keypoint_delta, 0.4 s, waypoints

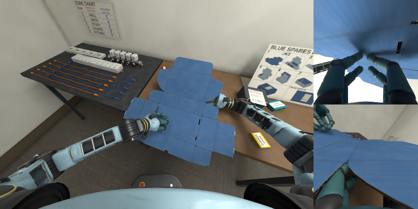R 267 466 427, -92 5 38, 28 -57 77, 12, tips 19 -14 131, 19 14 131, -19 14 131, -19 -14 131. L 39 495 289, 67 54 52, -67 14 73, 7, tips 15 9 128, 19 -14 131, -19 -14 131, -19 14 131. Base. Head 0 52. Camera 1345, 0 78 62, 100 0 0

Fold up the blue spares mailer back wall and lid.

R491492500497496489488489471t500501501i500500501 L502512502493504503505501490t505509504m500500500r500500500 B500500500
